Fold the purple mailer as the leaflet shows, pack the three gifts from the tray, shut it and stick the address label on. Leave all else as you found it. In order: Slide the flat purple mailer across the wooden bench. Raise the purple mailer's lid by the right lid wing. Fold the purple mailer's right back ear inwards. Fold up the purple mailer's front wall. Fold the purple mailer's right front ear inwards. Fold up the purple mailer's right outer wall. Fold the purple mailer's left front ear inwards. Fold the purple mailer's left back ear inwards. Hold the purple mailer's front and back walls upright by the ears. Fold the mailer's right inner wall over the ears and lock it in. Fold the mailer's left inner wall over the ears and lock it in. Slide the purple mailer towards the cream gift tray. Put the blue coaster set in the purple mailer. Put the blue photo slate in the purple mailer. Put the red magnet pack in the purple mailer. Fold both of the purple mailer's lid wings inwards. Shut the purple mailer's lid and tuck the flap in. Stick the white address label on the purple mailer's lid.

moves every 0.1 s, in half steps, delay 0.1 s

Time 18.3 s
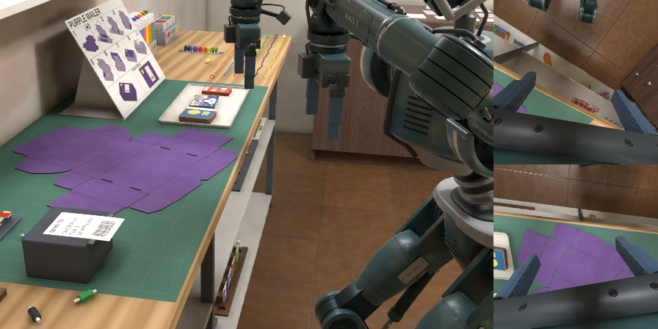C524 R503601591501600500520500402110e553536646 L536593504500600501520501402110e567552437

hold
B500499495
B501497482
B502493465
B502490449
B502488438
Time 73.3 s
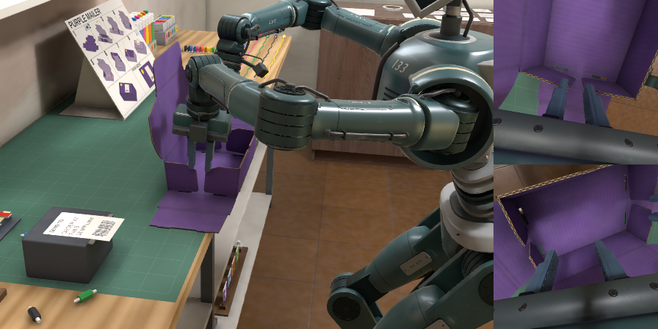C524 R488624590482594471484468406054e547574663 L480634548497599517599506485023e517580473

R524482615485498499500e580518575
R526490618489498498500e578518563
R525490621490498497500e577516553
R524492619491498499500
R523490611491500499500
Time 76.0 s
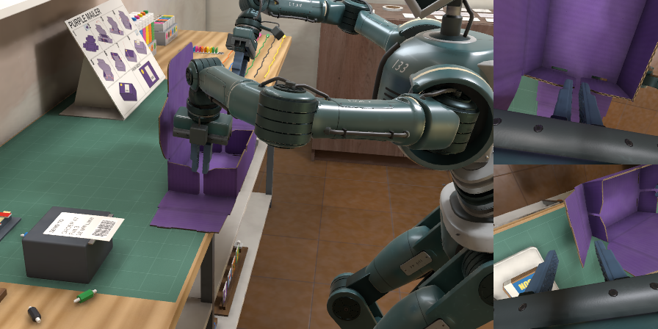C524 R498616634482586452486450415054e577582687 L480635548493598517598509484011e518579472

R498552530471498502500
R500562530481498500500
R502570523
R498564488500500500500
R492546454503502501500e488506496
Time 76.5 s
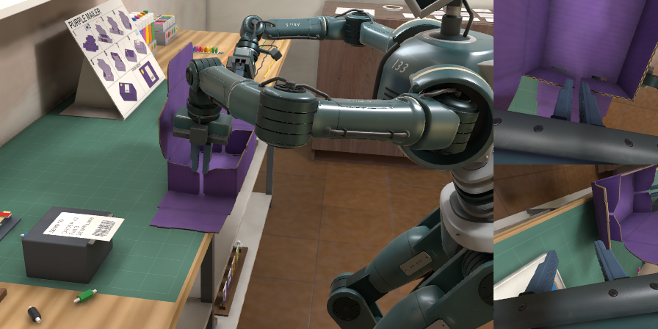C524 R498632642483573433488431428054e581591689 L480635548493598517598510484011e518579472

R486510433502506506500e490494497
R484474431502510510500
R484456433503512514500
R483454434503512514500
R481464430500512513500
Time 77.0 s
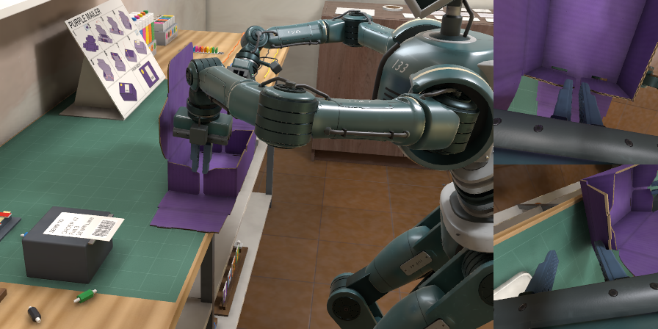C524 R495632627474573436488432428054e580590688 L480635548493598517598510484011e518579472

R478476427500512513500
R476494428507512512500
R473506427513512512497e453474476
R474522433522510509500
R476532440533510509495
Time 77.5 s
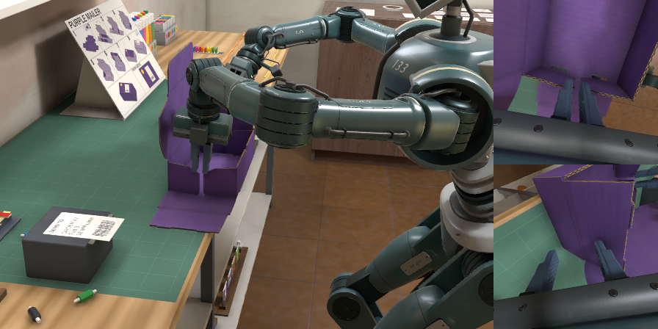C524 R490628609459572444488435425051e572586685 L480635548493598517598510484011e518579472

R482536456543508506500
R486534473550506503500
R491538488554504497500
R496544495555502493496
R500552500551500488500
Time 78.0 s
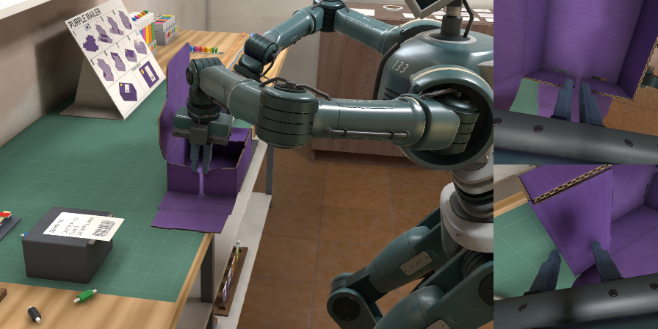C524 R486634600452584473486463408046e555577672 L480635548493598517598510484011e518579472

R501558502543500484496
R489554506528500488500
R481548507512500491493
R484530510
R495516510499500498493
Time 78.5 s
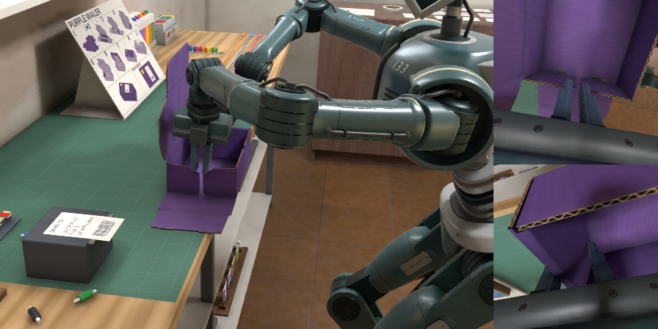C524 R484646600459591506484500401032e544575658 L480635548493598517598510484011e518579472

R500506517
R501502521502502499493
R502502523
R500502519505502496493
hold
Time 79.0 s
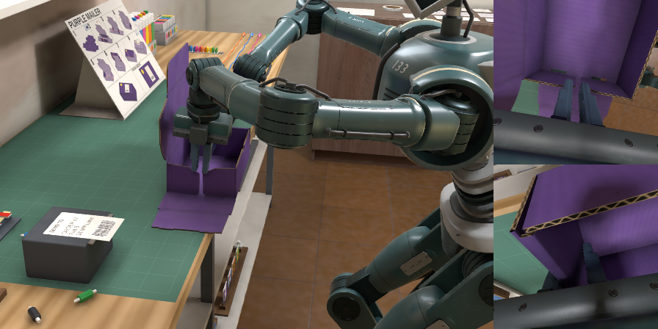C524 R483647602459591504484498401023e545576661 L480635548493598517598510484011e518579472

R499502509504502499493
hold
R500504506504502499493
hold
R499504504503502497495
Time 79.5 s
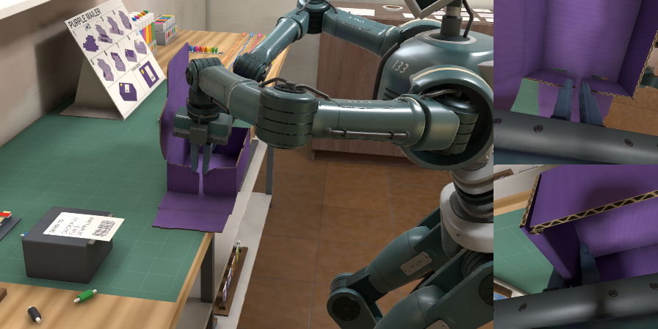C524 R483647604459591505485498401012e546576661 L480635549493598517598510484011e518579472

hold
hold
R492502503517502505513e487482477
R489502504528502513500e478480461
R489508504525502516500
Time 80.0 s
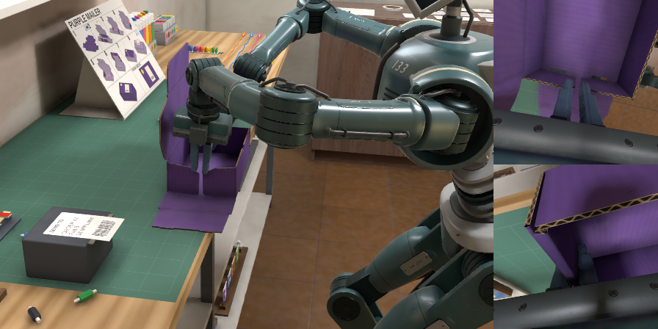C524 R483647604458590508485502401012e545575660 L480635549493598517598510484011e518579472

R496512501511500513500
R500512500503500508500
hold
hold
hold
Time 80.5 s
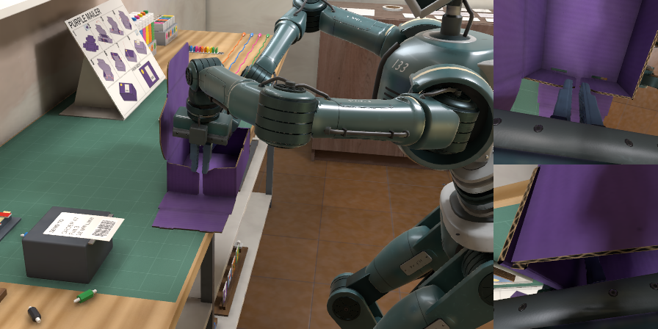C524 R482648605450584518484512402023e542574656 L480635548493598517598510484012e518579472

R502506499500500500493
hold
R501506497500500500493
R501506496502500499493
R499506498503500501500
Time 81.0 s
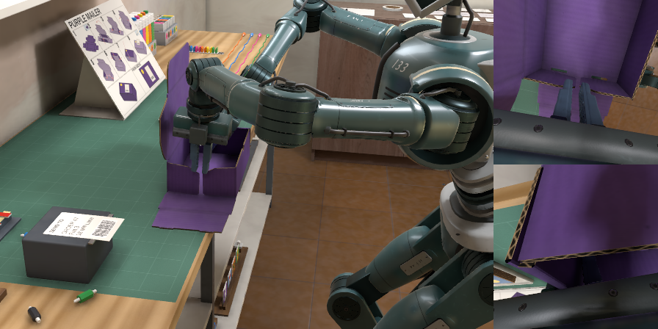C524 R482648605450585517484511402016e543574657 L480635549493598517598510484011e518579472

hold
R498508501504502501494
hold
R498508501506504500510
R498508501508504499509
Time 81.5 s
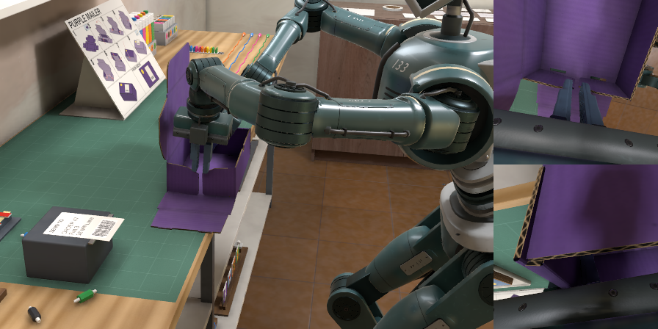C524 R482648605449585514486508401013e544574658 L480635549493598517598509484012e518579472

hold
R498506501506504500500
R498514501
R498528501
R497534499
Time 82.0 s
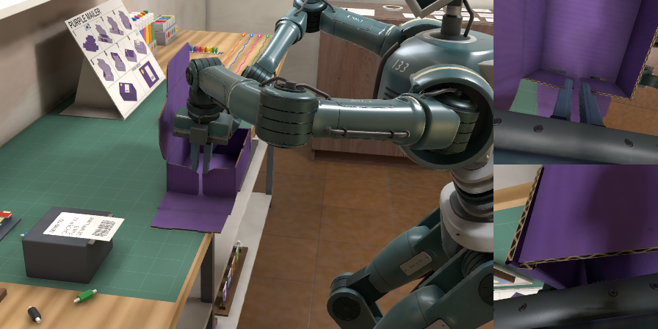C524 R482648605450585518484511402022e543574657 L480635549493598517598509484012e518579472

hold
R499520496494502502495
R497504491483502506500
R495496491481502507493
R496494495489500506500 L497512499499500498500
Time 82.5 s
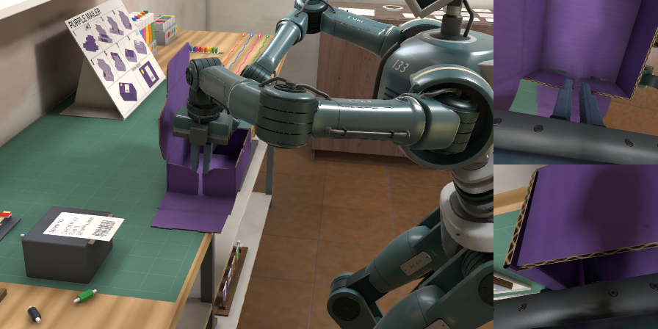C524 R482648604450586511484503401016e544575659 L480635549494598517598509484012e518579472

R496500495498500505495
hold
R497500499501500502497
hold
R497500499501502502497
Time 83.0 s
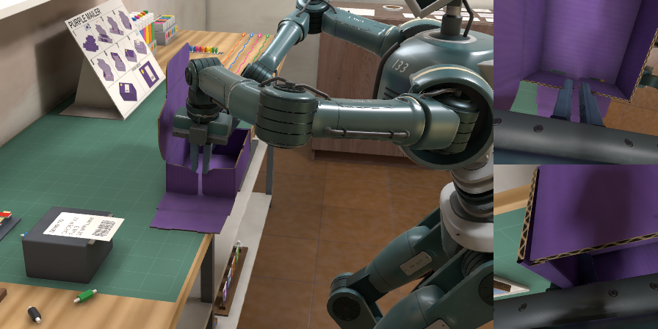C524 R482648603449585508485500401009e545576661 L480635549494598517598509484012e518579472

R497500499501502502497
R497500499501502502497
R497500499501504502497
R497500499501504502497
hold
R496500499500502500497 L505496485496510499496
L514464463490530502500
R498500501501504502500 L524452442481556507496
R506500498 L527468433474580511497
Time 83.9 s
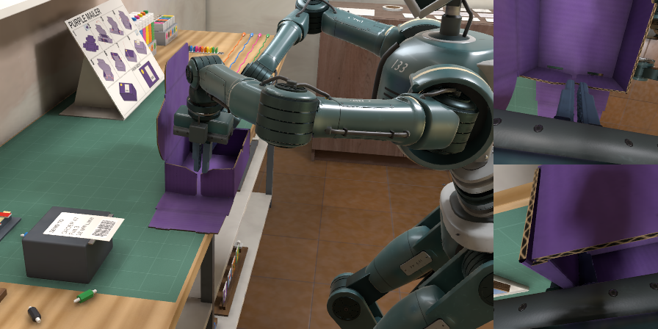C524 R482648603449585508485500401009e545576661 L482633545494599514596509474006e519578471

R508502499 L531496432471596513500
R506502500500500500497 L530510430469602515500
R506502500 L532520431476604521500
R508502499 L538530433488604526500e562518414
L543540436498602529500
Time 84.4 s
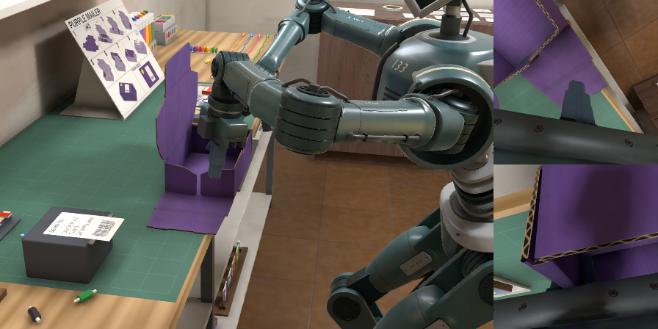C524 R483648603448585508484500401009e545576661 L488630529485599499551507414000e526576458

L548548438507602531500
L546562450517592534500
L536574470528570541500
L518578491536546542500
L500576506542526540500
